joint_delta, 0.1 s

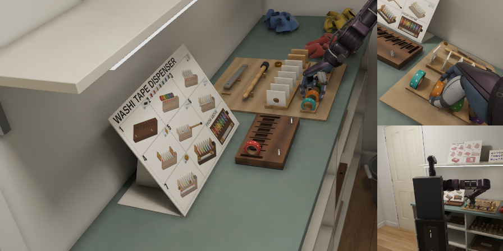R joints 50 95 -90 127 19 -30 99, 363 -325 35, 10 30 -95, 95 -30 0, 24, tips 13 13 104, 13 62 105, 5 37 57, -8 33 52, -17 33 47. Torso joints 661. Base. Camera 488 992 785, 18 -83 -53, -98 -12 -14

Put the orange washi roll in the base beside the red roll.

R500500501499503500498486t501516497i502485496m500500498r500500499l500500499
